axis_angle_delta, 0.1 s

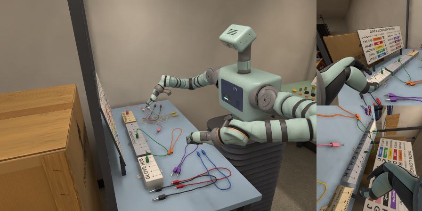R 475 -361 981, 56 -36 -75, 54 84 0, 15, tips 13 20 104, 13 59 105, 6 36 62. L 440 250 1055, 1 -64 -77, -95 25 -21, 14, tips 13 -20 104, 13 -58 105, 5 -36 62. Base. Camera 766 893 1535, -26 -88 -40, -95 30 -5

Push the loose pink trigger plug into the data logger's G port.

right position: -0.1 -0.6 -0.2; rotation: 0.99 -0.02 -0.13 0.3; gripper: 1.5; thumb: 0.0 0.0 0.0; index: 0.0 0.0 0.0; middle: 0.0 0.0 0.0
left position: -0.1 -0.5 0.2; rotation: 0.98 -0.20 -0.01 0.2; gripper: 1.4; thumb: 0.0 0.0 0.0; index: 0.0 0.0 0.0; middle: 0.0 0.0 0.0
base: 0.0 0.6 0.0
